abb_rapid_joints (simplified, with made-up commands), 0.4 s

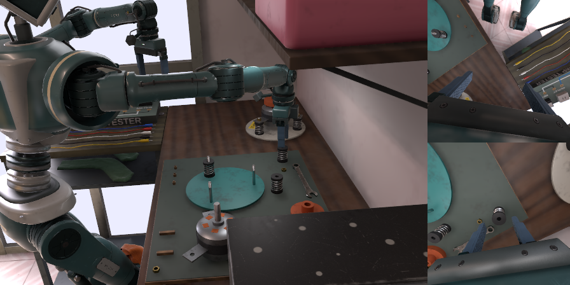R joints 89 41 -104 53 -82 77 -104, 589 -384 891, 0 -1 -100, 91 42 0, 56. L joints 102 17 -84 95 -77 99 -100, 416 14 1083, 0 0 -100, 0 100 0, 110. Torso joints 399. Base. Camera -383 -1043 1455, 64 64 -44, 68 -73 -6
T_ROB_R: MoveAbsJ [88.5,41.0,-104.5,52.7,-82.0,77.1,-103.7], v10, fine, tool0;
T_ROB_R: g_MoveTo 56.1;
T_ROB_L: MoveAbsJ [102.5,17.3,-83.8,95.4,-77.1,98.6,-100.2], v10, fine, tool0;
T_ROB_L: g_MoveTo 110.0;
Set_torso [398.9];
Set_base [0.0,0.0,0.0];

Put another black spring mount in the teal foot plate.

T_ROB_R: MoveAbsJ [88.3,41.0,-104.5,53.1,-82.3,76.7,-103.3], v10, fine, tool0;
